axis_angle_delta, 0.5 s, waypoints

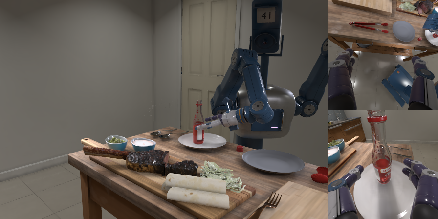R 446 -360 88, -47 -81 -35, -86 51 -2, 90, tips 0 -54 145, 12 53 147, -12 53 147. L 579 196 247, 39 -54 -75, -69 -71 14, 126, tips 0 75 145, 12 -74 147, -12 -74 147. Camera 1523 -513 384, -98 -1 -21, -1 100 0

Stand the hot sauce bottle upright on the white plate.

right position: 2.1 3.7 8.5; gripper: 9.2; thumb: 0.0 -0.1 0.0; index: 0.0 0.1 0.0; middle: 0.0 0.1 0.0
left position: 0.0 0.1 0.0; rotation: -0.33 -0.89 -0.31 0.1
